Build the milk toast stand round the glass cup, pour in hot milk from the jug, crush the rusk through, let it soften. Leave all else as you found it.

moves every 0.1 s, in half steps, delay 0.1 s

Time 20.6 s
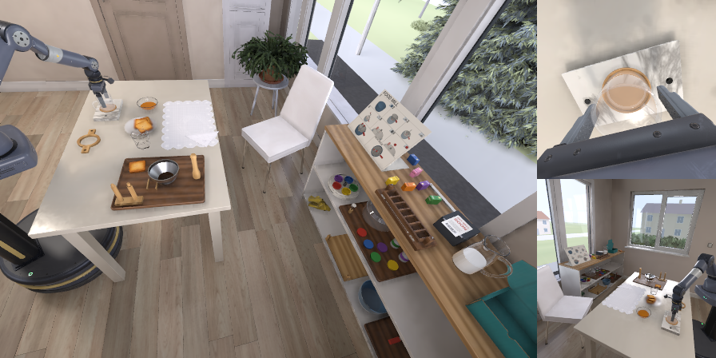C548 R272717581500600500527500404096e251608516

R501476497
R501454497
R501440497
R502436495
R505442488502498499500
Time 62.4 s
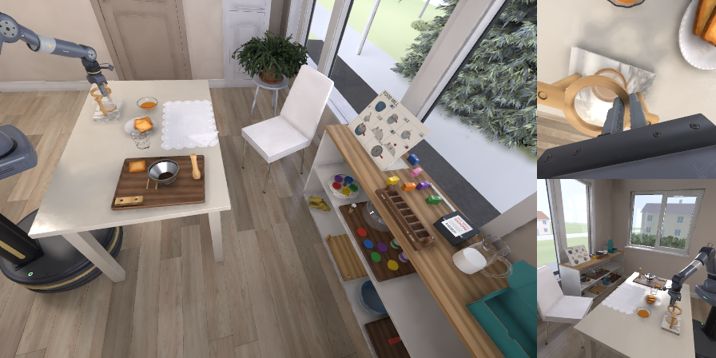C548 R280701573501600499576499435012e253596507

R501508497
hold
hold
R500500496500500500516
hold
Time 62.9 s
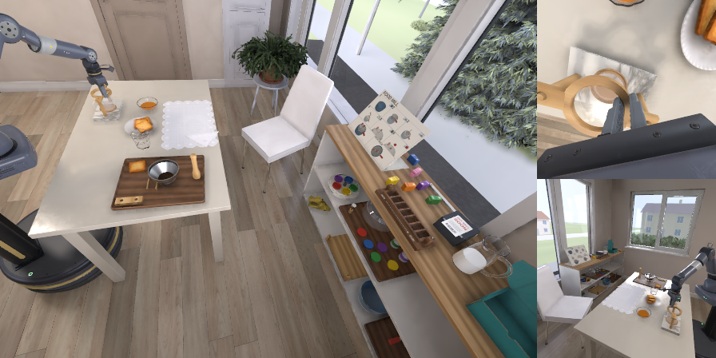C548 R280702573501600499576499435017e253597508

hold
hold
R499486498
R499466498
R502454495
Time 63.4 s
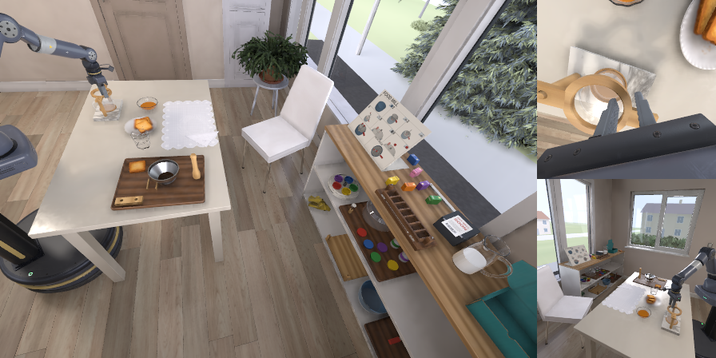C548 R280699573501600499576499435028e253596507

R508456489
R522464474
R539476454
R553484435
R562490426
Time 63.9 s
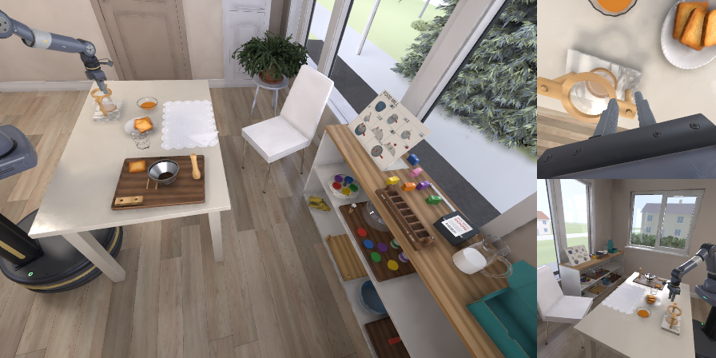C548 R286691566501600499576499435028e254590501

R568494420
R569498417
R569500417
R571502416
R572504418500500500500
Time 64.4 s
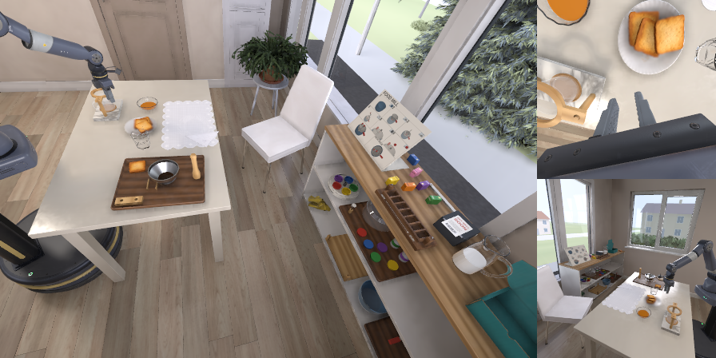C548 R307691542500600500576499435028e264584488

R570506419
R567506418
R569506417
R570506419
R568508420
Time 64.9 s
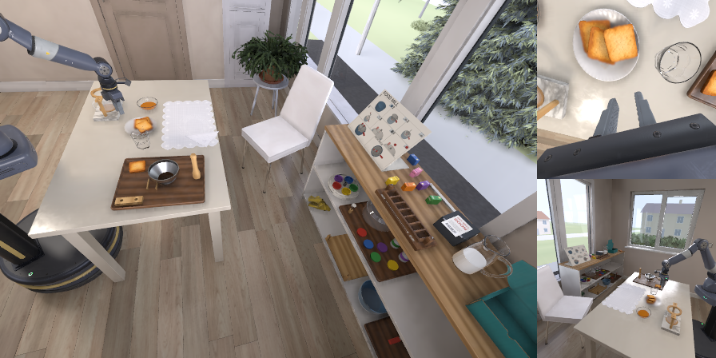C548 R325693522500600500576500435028e271584480

R568508420
R568508420
R568508420
R567508418500498500500
R569508417
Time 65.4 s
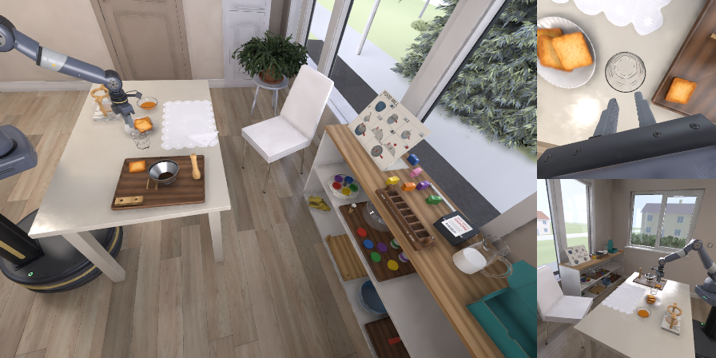C548 R344695500500600500576500435028e282587470

R568510420
R568510420499500498500
R568510420
R568510420
R568512420
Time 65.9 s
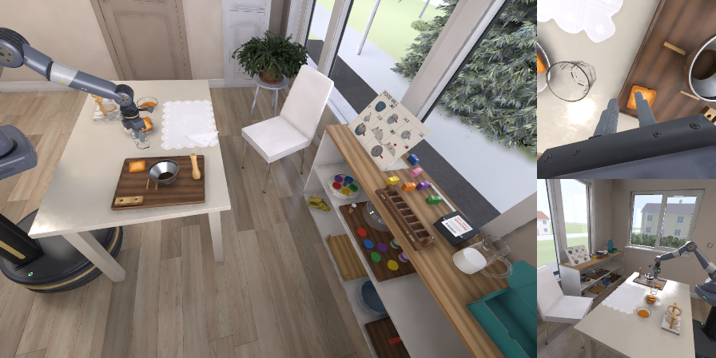C548 R364698478500600500577500436028e293594460

R566510421
R561510428
R553508438
R539506454
R523502472
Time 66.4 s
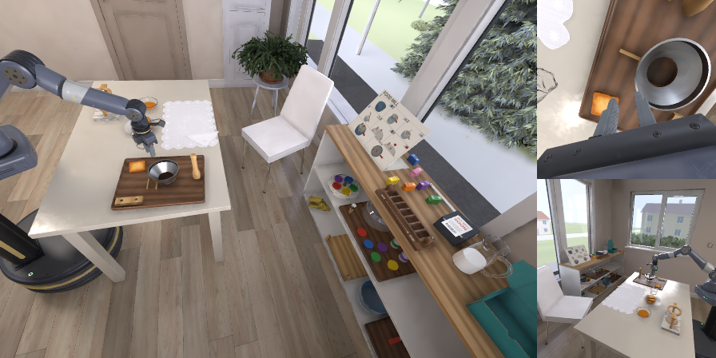C548 R380701459499600500577501436028e304606450

R508500489
hold
hold
hold
hold
R496498502
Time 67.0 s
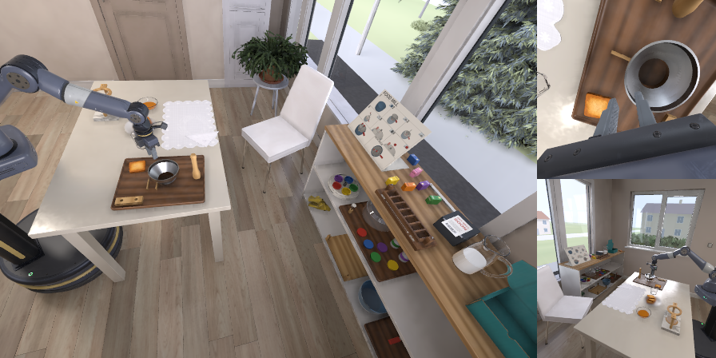C548 R383702456500600500577500436028e306609449

hold
R496498502
hold
hold
hold
R499516498500498500500
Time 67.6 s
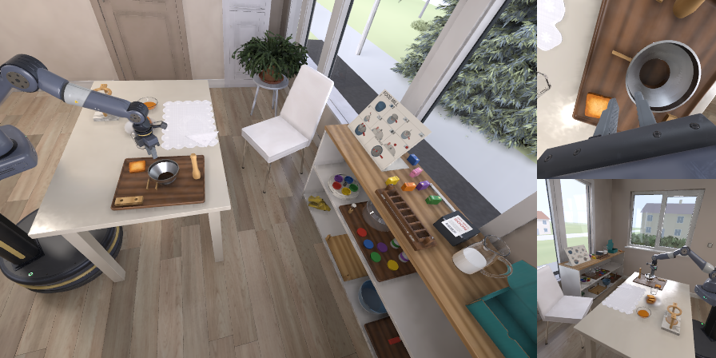C548 R382702457500600500577500436028e305609449

R500532496
R500540496
R499540498
R499538498
R499532498
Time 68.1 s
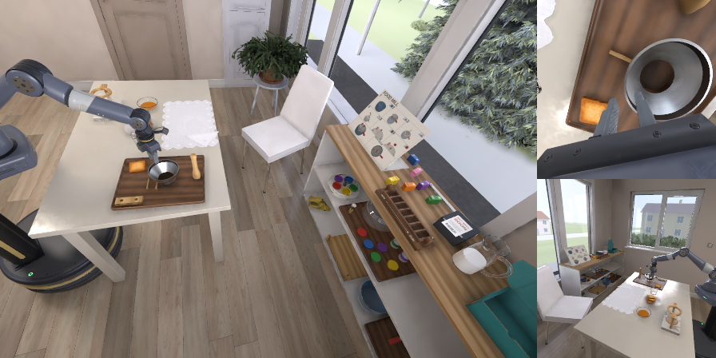C548 R383711456500600500577500436028e308614449

R498518501
R498504501
hold
hold
R497498499500500500472
hold
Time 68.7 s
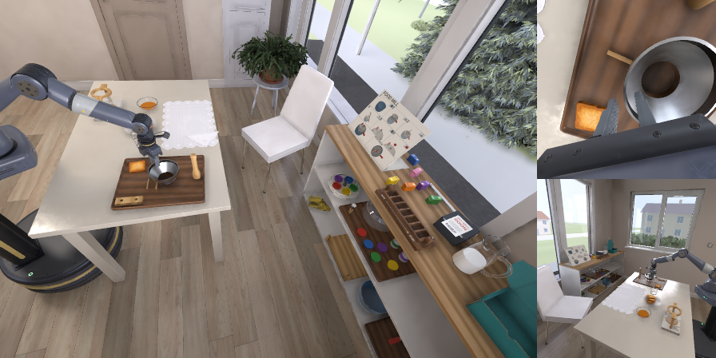C548 R383715456500600500577500436028e309616449

hold
hold
hold
hold
R497488499
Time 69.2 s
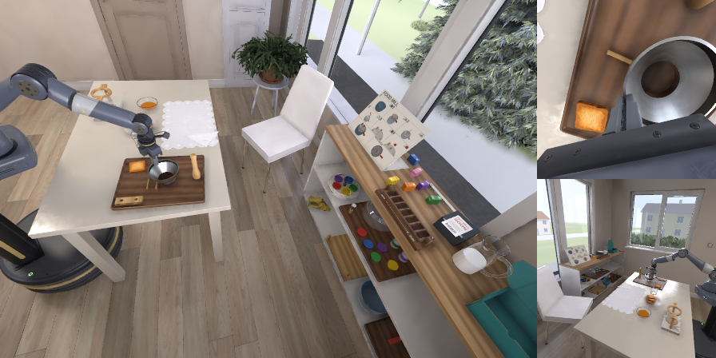C548 R383715456500600500577500436003e309616449

R497468499
R498452501
R498446501
R492442507
R482438517
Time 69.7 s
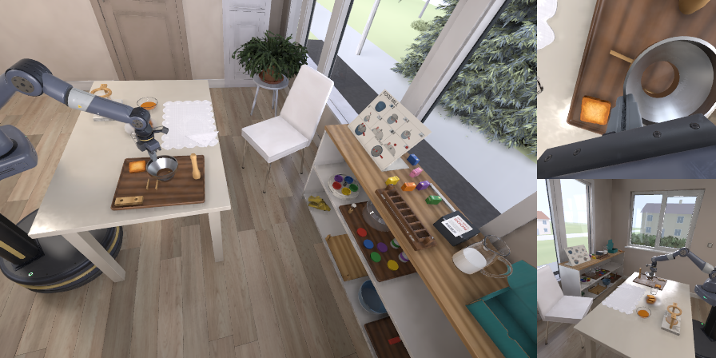C548 R382707456499600500577501436003e307611449

R468440533
R454442550
R441450564
R431454571
R429460575
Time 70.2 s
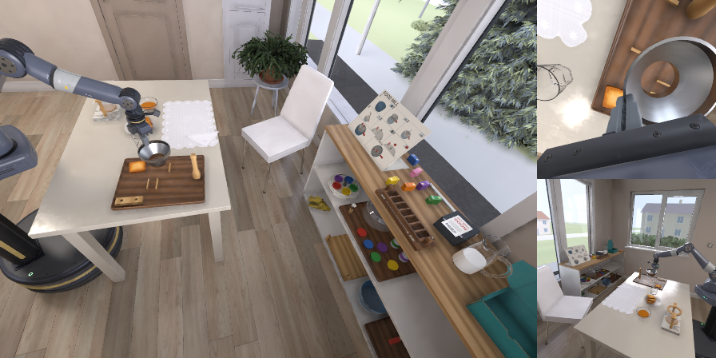C548 R373691467500600500577500436003e297597454

R428464577
R427470576
R427472576
R426474578
R426476578
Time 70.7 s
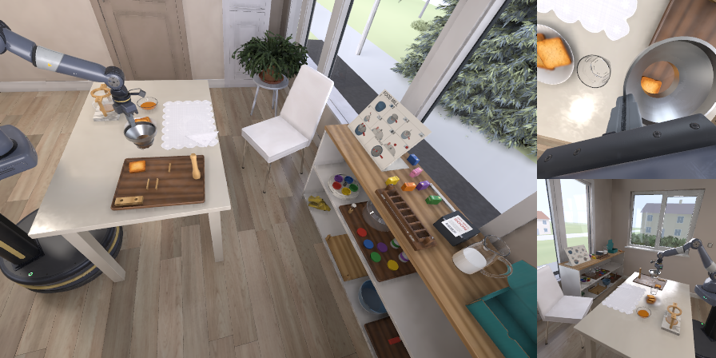C548 R353682488500600500577500436003e283585462

R426480578
R426482578
R425482579
R425482579
R425484579
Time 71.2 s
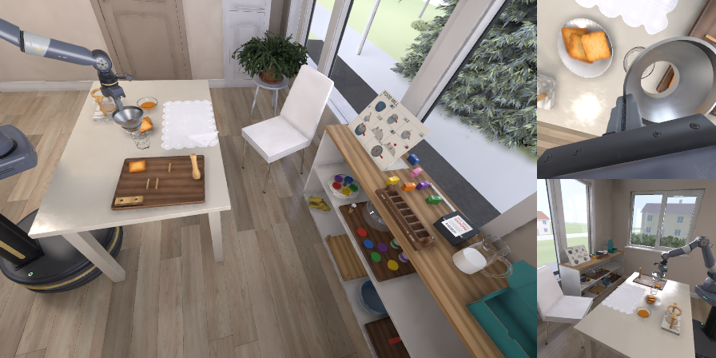C548 R331677513500600500577500436003e268578471

R426484578
R426486581
R426488578
R426490578
R426490578
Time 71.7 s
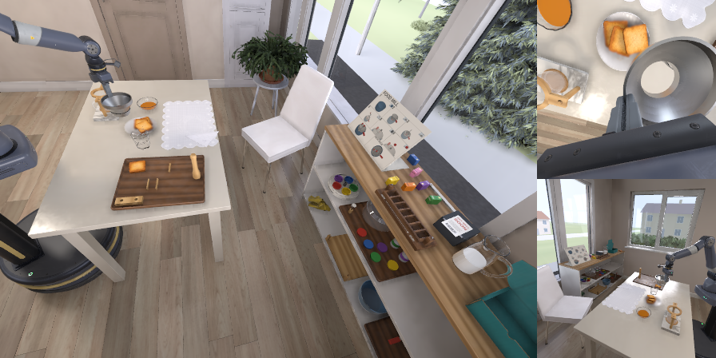C548 R312674533500600499577499436003e261577478

R426490578
R426490578
R425492579
R426496578
R426496578
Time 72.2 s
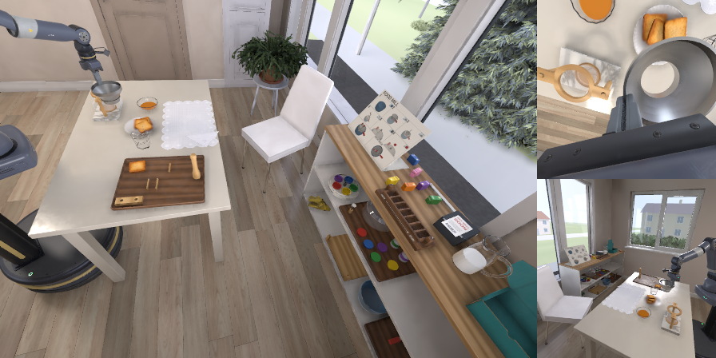C548 R292672555500600499577499436003e253580488

R426498578
R426500578
R426502578
R429504575
R433508570
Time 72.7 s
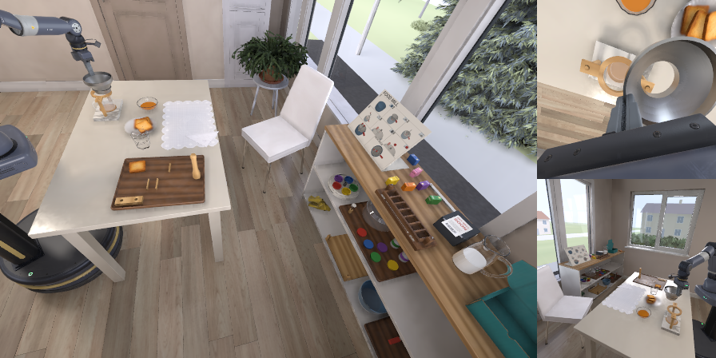C548 R269672580501600499577499436003e244590504

R445516559
R465524537
R483530518
R493534504
R499528498
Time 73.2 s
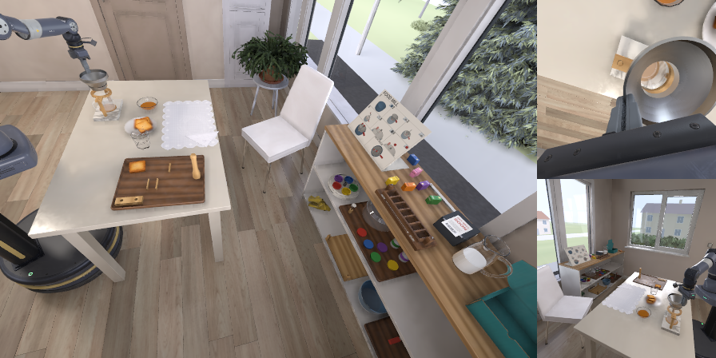C548 R258679592500600500577499436003e241598512

R500512496
hold
hold
R501496497
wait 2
R502498495
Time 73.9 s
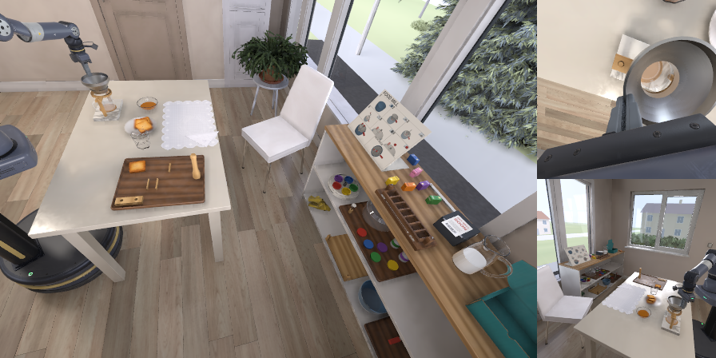C548 R258682592500600500577500436003e241598513

R503498494
hold
R501496497
hold
hold
R499500498
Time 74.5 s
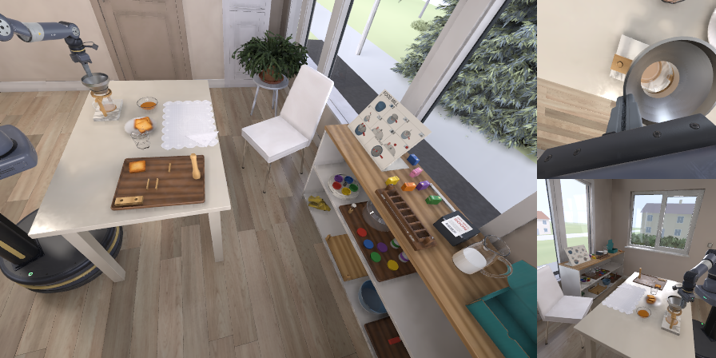C548 R259682591500600500577500436003e241598512

R499506498
R499508498
R498508496
R498508496
R501508497
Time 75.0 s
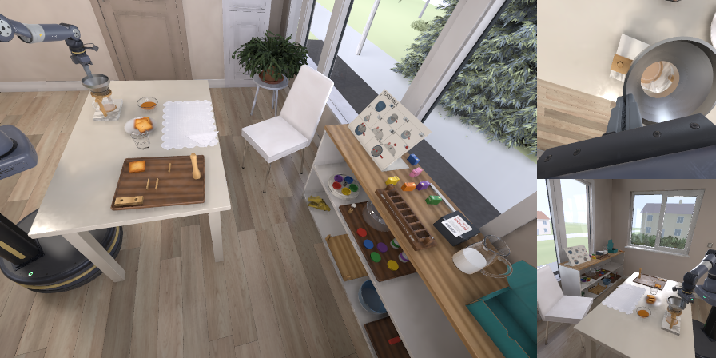C548 R258684591500600500577500436003e241599513

R501506497
R501506497
R501508497
R500508496
R500506496
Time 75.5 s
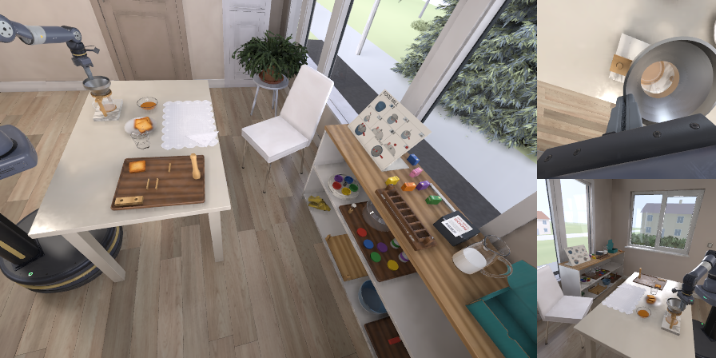C548 R259687591500600500577500436003e241600514

R499506498
R499508498
R501508497
R501498497
hold
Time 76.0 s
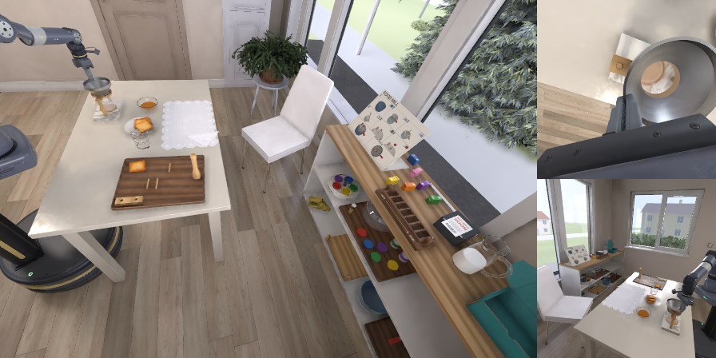C548 R258689591501600500577499436003e241600514

hold
hold
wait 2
R501498497500500500521
hold
hold
